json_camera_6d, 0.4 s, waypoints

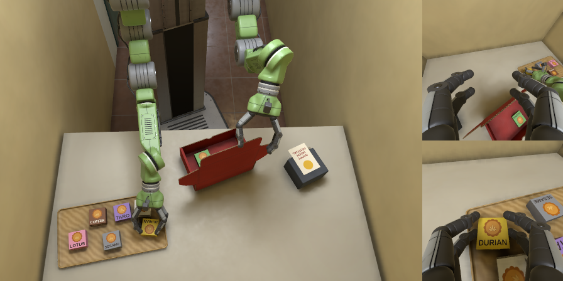R -219 311 1220, -8 96 26, -100 -8 -2, 40, tips 18 -29 145, 18 27 145, -18 34 146, -18 -35 146. L 129 12 1000, -19 95 25, -98 -20 5, 68, tips 18 42 147, 18 -42 147, -18 -42 147, -18 42 147. Base. Camera 1288, 5 -43 -90
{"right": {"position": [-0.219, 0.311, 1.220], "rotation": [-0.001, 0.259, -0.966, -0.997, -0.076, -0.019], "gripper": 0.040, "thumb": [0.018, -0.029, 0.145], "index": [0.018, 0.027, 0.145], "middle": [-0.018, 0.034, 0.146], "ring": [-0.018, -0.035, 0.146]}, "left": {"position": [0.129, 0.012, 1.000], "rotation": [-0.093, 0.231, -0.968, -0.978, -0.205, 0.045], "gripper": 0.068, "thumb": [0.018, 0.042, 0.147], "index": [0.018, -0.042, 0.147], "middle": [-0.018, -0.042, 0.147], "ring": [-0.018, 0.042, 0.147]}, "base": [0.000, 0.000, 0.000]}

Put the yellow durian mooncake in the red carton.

{"right": {"position": [-0.219, 0.308, 1.214], "rotation": [-0.001, 0.260, -0.966, -0.997, -0.075, -0.019], "gripper": 0.051, "thumb": [0.018, -0.034, 0.146], "index": [0.018, 0.034, 0.147], "middle": [-0.018, 0.034, 0.146], "ring": [-0.018, -0.033, 0.146]}, "left": {"position": [0.129, 0.012, 1.000], "rotation": [-0.093, 0.231, -0.968, -0.978, -0.205, 0.045], "gripper": 0.068, "thumb": [0.018, 0.042, 0.147], "index": [0.018, -0.042, 0.147], "middle": [-0.018, -0.042, 0.147], "ring": [-0.018, 0.042, 0.147]}, "base": [0.000, 0.000, 0.000]}
